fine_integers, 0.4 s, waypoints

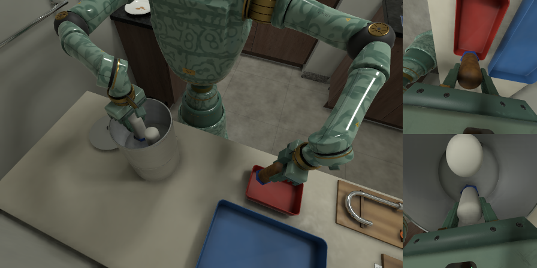R 497 -31 227, 0 0 -100, 98 -18 0, 45. L 464 440 181, 0 -27 -96, 100 0 0, 45. Base. Camera 767 314 773, -49 -20 -85, -38 92 0
49716,-3120,22694,24105,20121,-10,4489,46416,43988,18104,20767,20711,-2817,4476,0,0,0

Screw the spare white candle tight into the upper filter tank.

49707,-2984,22763,27719,14616,95,3989,46403,44016,18136,20762,20705,-2823,3486,-2,-2,1
